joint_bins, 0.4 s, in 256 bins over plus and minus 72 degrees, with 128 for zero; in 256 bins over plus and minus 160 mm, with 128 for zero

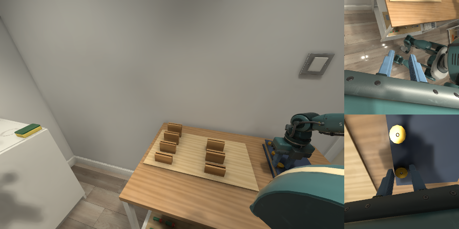R joints 43 116 -76 100 -74 59 23, 215 -613 836, 0 0 -100, -65 -76 0, 34. L joints 132 61 -106 100 -39 87 -24, 399 208 1133, -6 -56 -83, -91 -32 27, 32. Torso joints 329. Base. Head -28 30. Camera 109 -43 1282, 76 -41 -50, -48 -88 0

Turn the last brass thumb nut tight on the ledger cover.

133 127 125 128 125 131 38 79 128 128 128 128 128 128 128 75 128 128 128 128 128 128
